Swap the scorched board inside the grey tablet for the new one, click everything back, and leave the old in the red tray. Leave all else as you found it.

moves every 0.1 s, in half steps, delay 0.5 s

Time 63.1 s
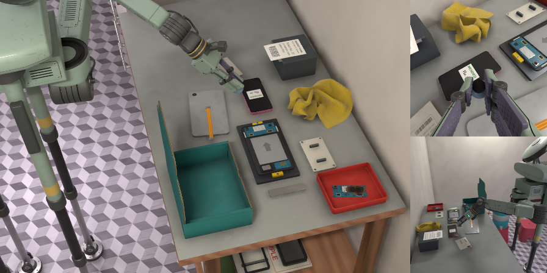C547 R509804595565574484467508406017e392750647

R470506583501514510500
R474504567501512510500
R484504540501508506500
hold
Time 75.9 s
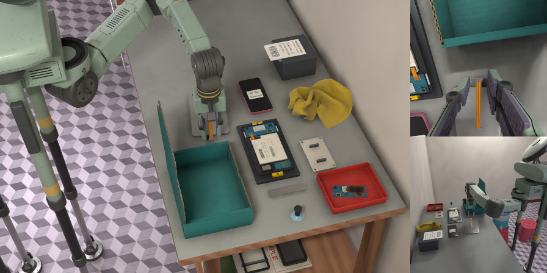C547 R493812545500600500400500491023e455753627

hold
hold
R500500500500500500490
hold
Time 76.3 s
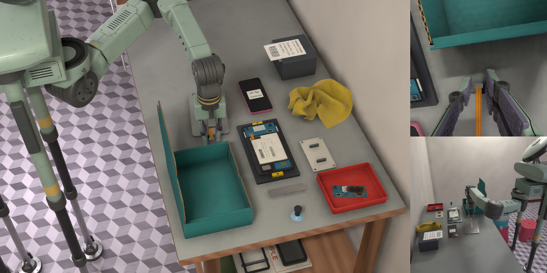C547 R493817545500600500400500491022e456755627

hold
hold
hold
R500492500
R504484503
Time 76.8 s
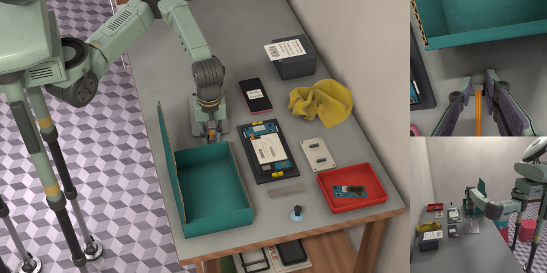C547 R493818545500600500400500491020e456755627

R525474510
R552470516500498500500
R579472515500496500500
R595478512500494500500
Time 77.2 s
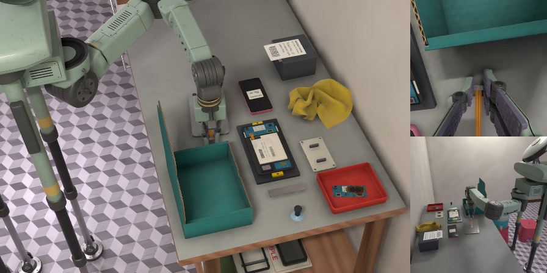C547 R493818544500600500400500491014e456755627

R603484499500492500500
R603488485500492500500
R600494466502492498500
R592498449500492498500
